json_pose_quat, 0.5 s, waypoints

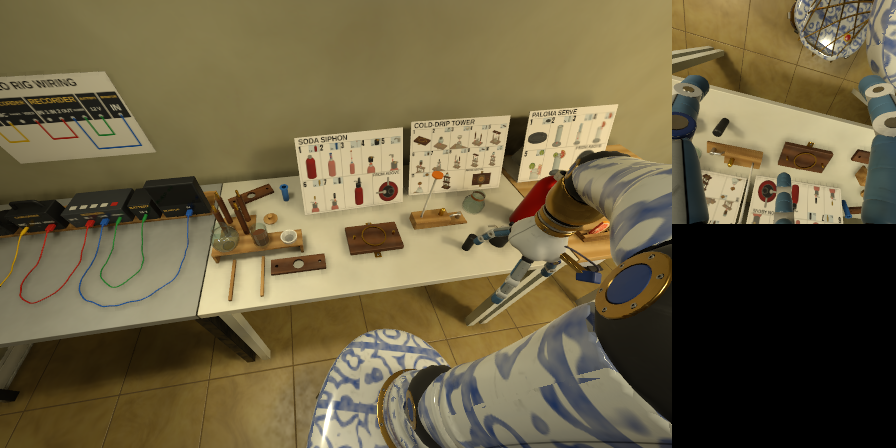R 324 -184 1118, 0 0 -100, 0 100 0, 142, tips 0 -82 147, 71 41 147, -71 41 147. Base. Camera 15 158 1601, 64 6 -77, 10 -100 0
{"arm": {"position": [0.324, -0.184, 1.118], "rotation": [0.001, 0.000, 1.000, 0.000], "gripper": 0.142, "thumb": [0.000, -0.082, 0.147], "index": [0.071, 0.041, 0.147], "middle": [-0.071, 0.041, 0.147]}, "base": [0.000, 0.000, 0.000]}

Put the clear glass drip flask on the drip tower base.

{"arm": {"position": [0.325, -0.184, 1.118], "rotation": [0.000, 0.000, 1.000, 0.000]}, "base": [0.098, -0.004, 0.112]}
